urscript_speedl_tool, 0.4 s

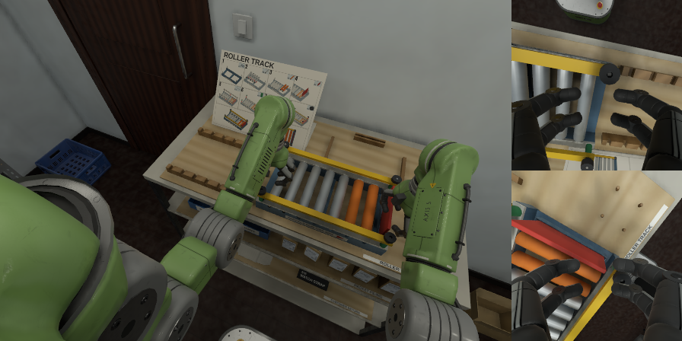R 385 632 321, 3 100 1, 14 0 -99, 39, tips 19 -27 130, 18 27 131, -18 27 130, -18 -27 131. L 43 634 461, 0 100 -2, -97 0 26, 39, tips 18 28 130, 18 -27 131, -18 -27 130, -18 27 130. Base. Head 24 52. Camera 1639, 0 79 61, 100 0 0

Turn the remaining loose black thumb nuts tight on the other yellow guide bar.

speedl(in_tool([-0.025, 0.024, -0.001, 0.08, 0.04, -1.73]), a=5) # right
rq_move(176) # right
set_thumb([0.000, 0.000, 0.000]) # right
set_index([0.000, 0.000, 0.000]) # right
set_middle([0.000, 0.000, 0.000]) # right
set_ring([0.000, 0.000, 0.000]) # right
speedl(in_tool([0.026, 0.000, 0.002, 0.06, 0.03, -1.81]), a=5) # left
rq_move(177) # left
set_thumb([0.000, 0.000, 0.000]) # left
set_index([0.000, 0.000, 0.000]) # left
set_middle([0.000, 0.000, 0.000]) # left
set_ring([0.000, 0.000, 0.000]) # left
set_base([0.000, 0.000, 0.000])
set_head([0.00, 0.00])
